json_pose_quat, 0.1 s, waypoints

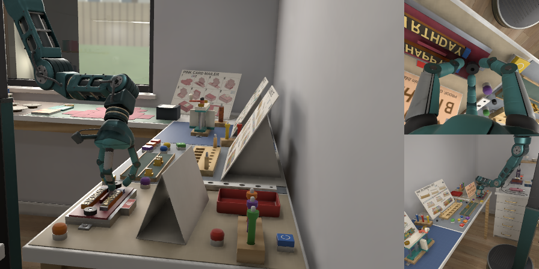R 518 -139 42, 1 -1 -100, -23 97 -1, 35, tips 0 -26 153, 22 13 153, -22 13 153. Base. Camera 1055 -980 372, -33 92 -20, 94 35 4
{"arm": {"position": [0.518, -0.139, 0.042], "rotation": [0.006, -0.115, 0.993, -0.004], "gripper": 0.035, "thumb": [0.000, -0.026, 0.153], "index": [0.022, 0.013, 0.153], "middle": [-0.022, 0.013, 0.153]}, "base": [0.000, 0.000, 0.000]}

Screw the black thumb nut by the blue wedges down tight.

{"arm": {"position": [0.518, -0.137, 0.052], "rotation": [0.002, -0.124, 0.992, -0.001], "gripper": 0.024, "thumb": [0.000, -0.020, 0.153], "index": [0.017, 0.010, 0.153], "middle": [-0.017, 0.010, 0.153]}, "base": [-0.001, 0.000, 0.000]}
